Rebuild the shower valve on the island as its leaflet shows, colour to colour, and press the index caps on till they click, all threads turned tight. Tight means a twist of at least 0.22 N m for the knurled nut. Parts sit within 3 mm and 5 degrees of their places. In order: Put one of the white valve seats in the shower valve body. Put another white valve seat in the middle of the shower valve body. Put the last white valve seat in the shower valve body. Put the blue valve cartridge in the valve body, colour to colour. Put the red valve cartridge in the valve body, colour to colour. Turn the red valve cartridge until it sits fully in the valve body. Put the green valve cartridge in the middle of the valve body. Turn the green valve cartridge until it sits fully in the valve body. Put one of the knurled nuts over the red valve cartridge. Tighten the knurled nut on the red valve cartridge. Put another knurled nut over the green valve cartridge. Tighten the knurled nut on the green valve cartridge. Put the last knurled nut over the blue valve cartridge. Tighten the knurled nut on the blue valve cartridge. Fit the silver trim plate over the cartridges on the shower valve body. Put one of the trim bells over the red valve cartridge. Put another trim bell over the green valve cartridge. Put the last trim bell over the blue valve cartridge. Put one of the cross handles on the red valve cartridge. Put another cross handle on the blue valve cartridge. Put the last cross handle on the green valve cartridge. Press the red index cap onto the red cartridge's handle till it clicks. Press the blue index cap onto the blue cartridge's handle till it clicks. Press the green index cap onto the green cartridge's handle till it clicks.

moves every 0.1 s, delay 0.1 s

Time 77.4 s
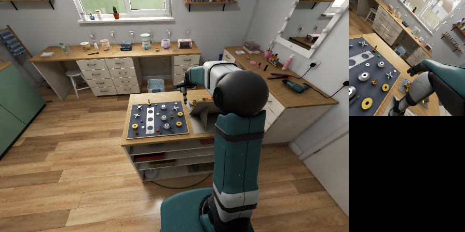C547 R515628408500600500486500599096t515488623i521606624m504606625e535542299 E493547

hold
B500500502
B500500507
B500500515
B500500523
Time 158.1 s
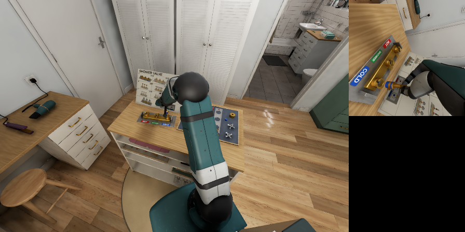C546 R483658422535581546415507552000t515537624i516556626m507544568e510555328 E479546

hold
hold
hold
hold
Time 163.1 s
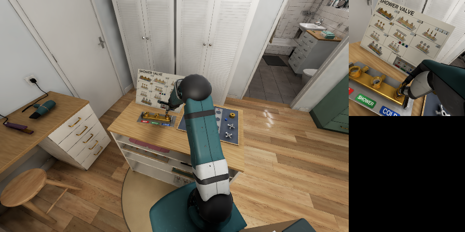C546 R486668422465593502523507597000t515537624i516555626m507544568e514560335 E479546

hold
R497503502t500502499i500498499
Rt500499500i500499500
Rt500498500i500502500
R500502501t500496500i499505500
R509500497499500498500t500491500i499511499m500500502
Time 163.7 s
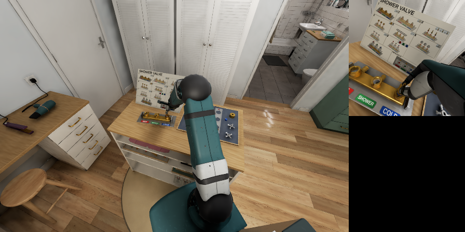C546 R486669422465594502523507597000t515535624i516556626m507544568e514561335 E479546

R520499491499500497500
R534499485500500495500t500496500i499506500m500500502
R546498481500501494500m500500502
R552498478499501493500m500500502
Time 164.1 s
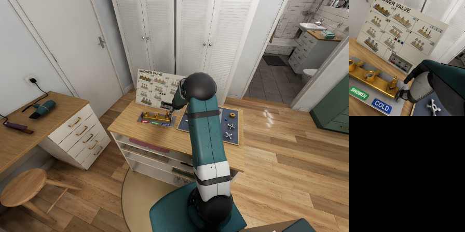C546 R502668416471596502524505597012t515528624i515566625m507543570e520555330 E479546

R555498477498501492500i500499500m500500502
R555498476498502492500m500500502
R555498476498502492500m499500502
R555498477497503492500
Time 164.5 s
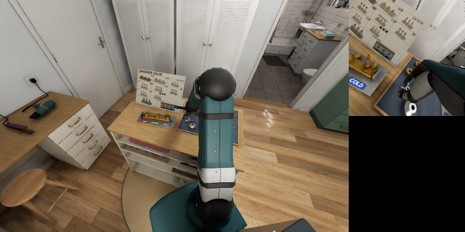C546 R524667406480598501526504596012t515528624i515566626m507543573e530549323 E479546

R555498477497503492500m500500501
R554498478497503492500
R555498478496504493500
R553498478496504493500
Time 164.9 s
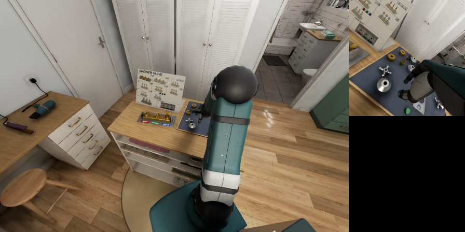C546 R550665395490599498531505595011t515528624i515566626m507543574e538545317 E479546

R549498480496504493500
R538499485496504495500
R525500491497503496500
R510501497
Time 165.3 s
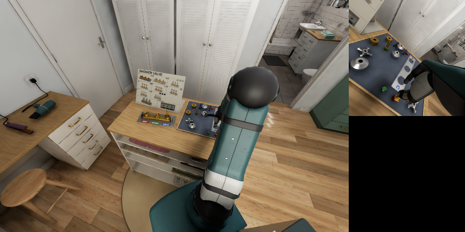C546 R571664386496600494536507593011t515528624i515565626m507543574e544544312 E479546

R499501502
hold
hold
hold
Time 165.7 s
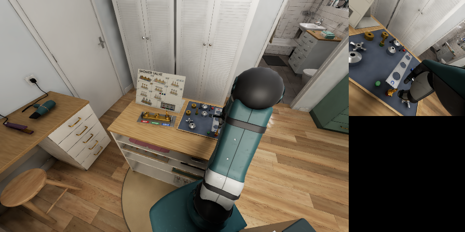C546 R574664385498600493537507593011t515528624i515565626m507543574e545544312 E479546

hold
hold
R491503505501505501500
R492504504503511504500
R492506503505517508500
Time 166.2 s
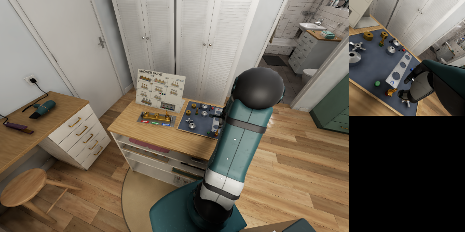C546 R574665385494600496543507590011t515528624i515565626m507543574e545544312 E479546

R491509503506520510500
R491517503505518508500
R492523504504513506500
R491524505502507503500
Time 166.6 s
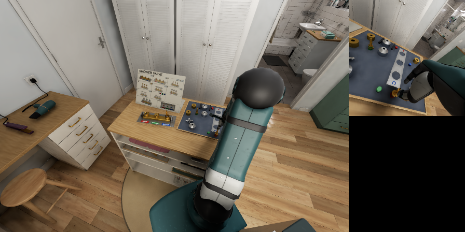C546 R574671384480598507563507577011t515528624i515565626m507543574e547547316 E479546

R491520505
R491511505500501499500
hold
R491502504
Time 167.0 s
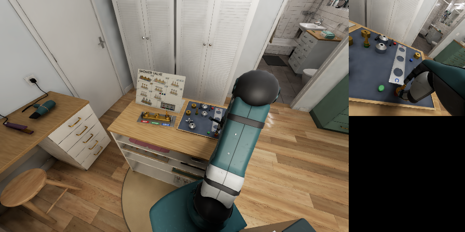C546 R574676384479598508565507576011t515528624i515565626m507543574e549549319 E479546

hold
Rt500505500i500494500
R491501506
Rt500505500i501494500
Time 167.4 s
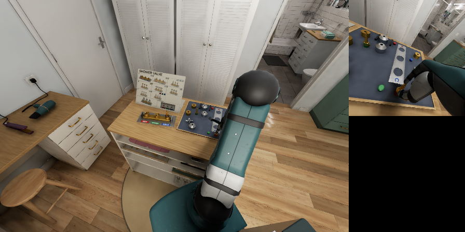C546 R574676384480598508565507576008t515530624i515563626m507543574e549549319 E479546

Rt500505500i501494500
Rt500504500i501494500
Rt500505500i501494500
Rt500505500i501494500
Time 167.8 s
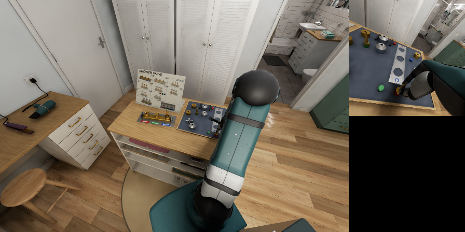C546 R574676384480598508565507576000t515535625i516556626m507543574e549549319 E479546

Rt500503499i500496499
R491500505t501504498i501495497m500500498
R490489506m500500497
R485476507499499499500i501497498m500500497
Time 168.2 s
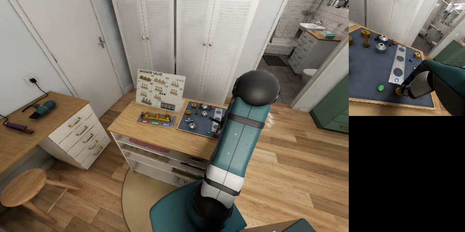C546 R574674384480598508565507576000t515536624i517554626m507543572e548548317 E479546

R465473510499494499500i500497499m500500497
R444478513500490499500
R431486517500487499500
R424494518499485500500
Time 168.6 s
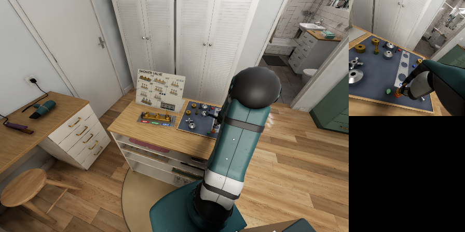C546 R561664387479598506556506583000t515537624i516555626m507543569e540543311 E479546

R422498518499484500500
R421498518500484500500
R421498520500484500500
R422498522500485500500
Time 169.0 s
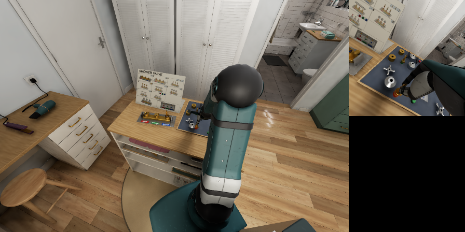C546 R531662393478598501534507594000t515537624i516555626m507543569e530543314 E479546

R424498525500486501500
R425498526500487501500
R426498527500487501500
R428498528500488500500
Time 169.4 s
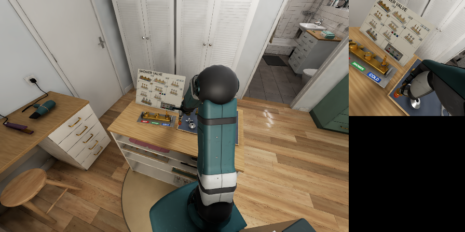C546 R498660404479598495511508599000t515537624i516555626m507543569e520548321 E479546

R430498530501489501500
R432498531501490501500
R432498532500491501500
R434498533500492501500
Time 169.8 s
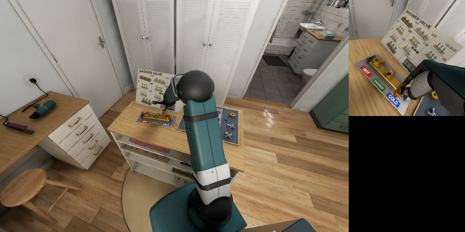C546 R474659415480598492497508600000t515537624i516555626m507543569e509557329 E479546

R437498534501492501500
R440499533501493501500
R452500527500495501500
R466500520500497501500
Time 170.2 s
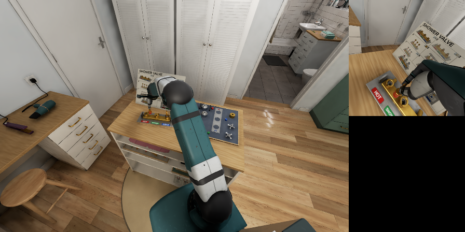C546 R447658428481598489485508599000t515537624i516555626m507543569e498571338 E479546

R481500512501498501500
R493501506
hold
hold
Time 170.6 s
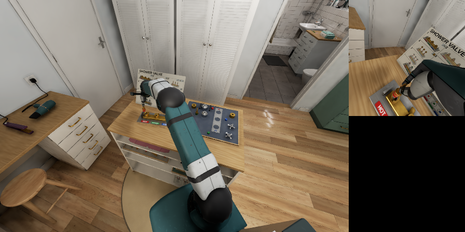C546 R442657430480598489483507598000t515537624i516555626m507543569e496575339 E479546

hold
hold
hold
Rt500503499i501495498m500501499
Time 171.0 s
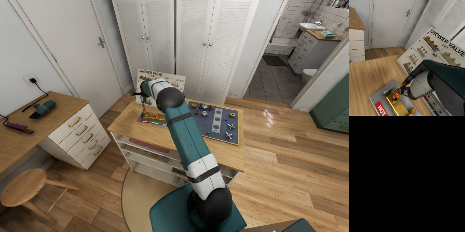C546 R442657430480597490484507598000t515537624i516555626m507543569e496575339 E479546

hold
hold
hold
hold
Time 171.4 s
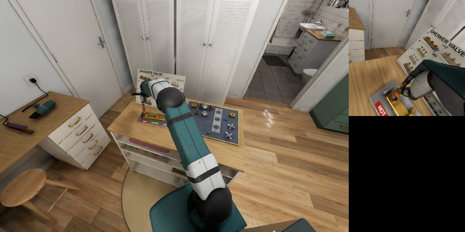C546 R441657430480597490484507598000t515536624i516554625m507544568e496575339 E479546

R501501505
hold
hold
hold
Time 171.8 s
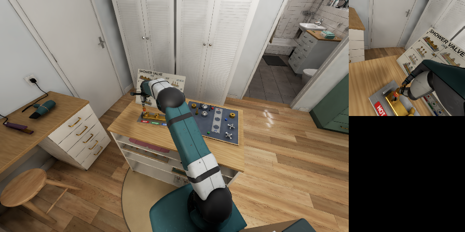C546 R442657431480598490484507598000t515536624i516554625m507544568e496575339 E479546

hold
hold
hold
hold
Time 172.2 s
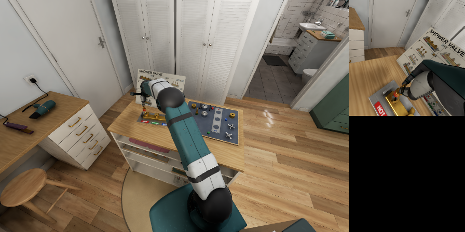C546 R442657431480598490484507598000t515536624i516554625m507544568e496575339 E479546

hold
R502510504
R505518504499501500500
R505518503
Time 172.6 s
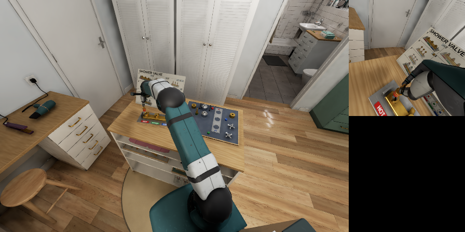C546 R443660431480598490484507598000t515536624i516554625m507544568e496577340 E479546

R503513503
R501511502
R500510502
R500507502t501504499i500497499
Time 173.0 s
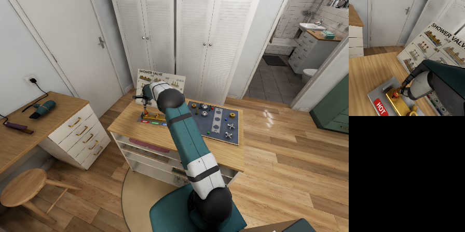C546 R444666430480597489485508599000t515536624i516554625m507544568e496578341 E479546

hold
hold
hold
hold
R501502502500510508500
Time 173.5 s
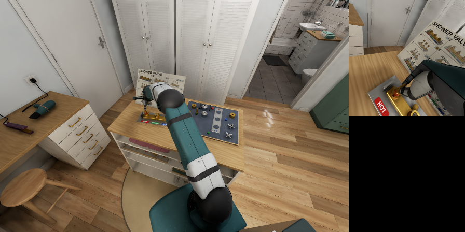C546 R444666430480597489485508599000t515536624i516554625m507544568e496578341 E479546

R503503501500521516500
R504503500500524520500
R503504500502522521500
R503506500504521523500
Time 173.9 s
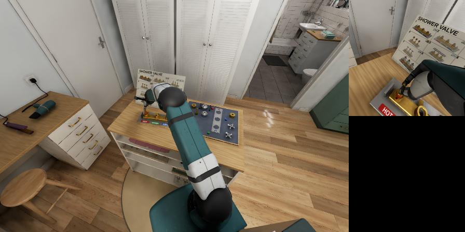C546 R444666430456590499511507599000t515536624i516555625m507544568e497573339 E479546

R503506500505518522500
R502504500503510514500
hold
hold
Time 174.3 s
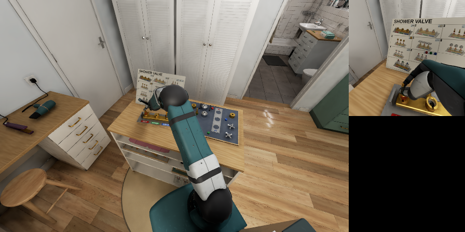C546 R444667430436576515530507595000t515536624i516554625m507544568e498572338 E479546

R500503503500500500500i500497499
Rt500501500i500499500
Rt500499500i500501500
R499501503499499498500t500497500i500503500
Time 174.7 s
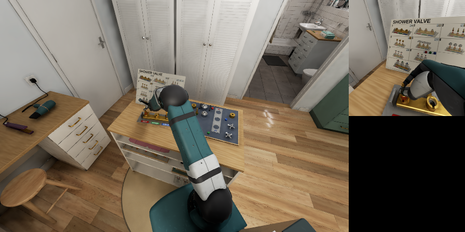C546 R444667430436575515531507595000t515535624i516555626m507544568e498572338 E479546

R497500504497492489500t500495500i499505500
R496499505495484480500t500491500i499511500m500500502
R496500505496480477500t500494500i499509500
R496500505497478478500m500500502
